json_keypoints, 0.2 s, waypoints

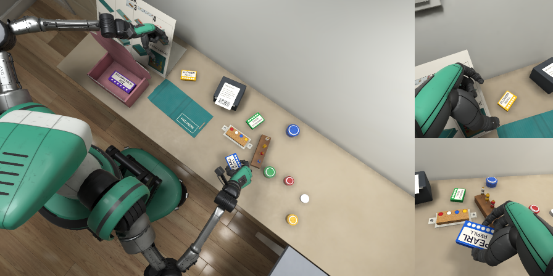R 410 -409 110, 26 44 -86, 86 -51 0, 29, tips 15 15 124, 15 75 125, 6 45 63, -10 43 56, -22 42 51. L 594 120 231, 1 -47 -88, -100 -1 -1, 50, tips 15 -2 124, 15 -91 125, 6 -43 74, -10 -40 66, -22 -39 59. Base. Camera 236 -394 1162, 18 14 -97, 60 -80 0
{"right": {"points": [378.8, -461.8, 213.3, 388.9, -396.7, 110.0, 431.4, -421.7, 110.3], "thumb": [14.7, 15.3, 124.2], "index": [15.0, 74.7, 125.0], "middle": [6.0, 44.6, 62.7], "ring": [-10.0, 43.0, 55.5], "little": [-22.1, 41.7, 50.6]}, "left": {"points": [593.0, 177.3, 336.8, 558.7, 120.3, 230.8, 629.1, 120.6, 231.3], "thumb": [15.3, -1.8, 124.2], "index": [14.8, -90.9, 125.4], "middle": [6.0, -43.5, 74.0], "ring": [-9.8, -40.1, 65.7], "little": [-21.5, -39.4, 59.0]}, "base": [0.0, 0.0, 0.000]}

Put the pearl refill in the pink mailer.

{"right": {"points": [392.2, -355.2, 231.2, 408.1, -293.4, 128.1, 437.8, -310.2, 128.2], "thumb": [15.9, 28.1, 122.3], "index": [16.3, 61.9, 122.8], "middle": [6.0, 44.6, 62.6], "ring": [-10.1, 43.2, 55.2], "little": [-21.8, 41.7, 50.6]}, "left": {"points": [593.0, 177.3, 336.8, 559.2, 120.3, 230.9, 628.7, 120.6, 231.3], "thumb": [15.4, -2.4, 124.2], "index": [14.7, -90.9, 125.4], "middle": [6.0, -43.2, 74.3], "ring": [-9.8, -40.0, 65.3], "little": [-21.3, -39.3, 58.5]}, "base": [-0.2, -0.4, 0.000]}
